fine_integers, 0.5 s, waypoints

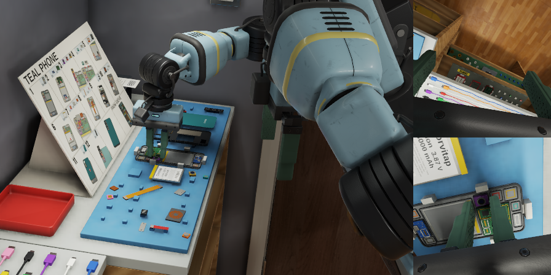R 476 -387 36, -1 0 -100, 97 -26 -1, 20. L 330 157 335, 0 0 -100, 0 100 0, 110. Base. Camera 538 923 744, -12 -88 -45, -99 10 7
47590,-38681,3643,-24896,-19097,65,2023,33049,15679,33498,-4,31414,-15,11000,0,0,0

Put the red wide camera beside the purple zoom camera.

42710,-55601,5719,-21558,-22853,115,2023,33036,15671,33492,-2,31414,-13,11000,3,1,0
